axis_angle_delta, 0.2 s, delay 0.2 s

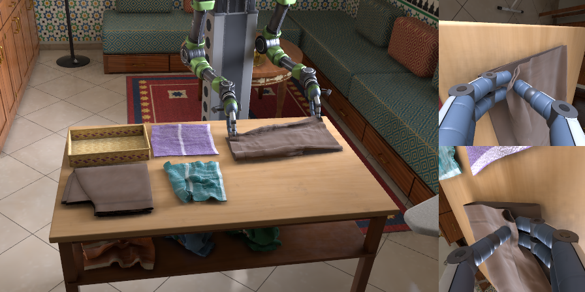R 498 -246 36, 70 -15 -69, -65 25 -72, 5, tips 0 -10 145, 12 12 146, -12 12 146. L 469 197 35, 69 -15 -71, 66 -29 70, 3, tips 0 10 145, 12 -9 146, -12 -10 146. Base. Camera 2071 -1035 1036, -78 36 -52, 39 92 5

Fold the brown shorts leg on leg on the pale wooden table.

right position: -0.7 0.1 0.0; rotation: 0.41 0.91 0.00 2.6; gripper: 1.9; thumb: 0.0 -0.9 0.0; index: 0.0 0.6 0.0; middle: 0.0 0.6 0.0
left position: -0.5 0.1 0.0; rotation: 0.03 1.00 0.00 2.1; gripper: 1.9; thumb: 0.0 0.8 0.1; index: 0.0 -0.9 0.1; middle: 0.0 -0.7 0.1
base: 0.0 0.0 0.0
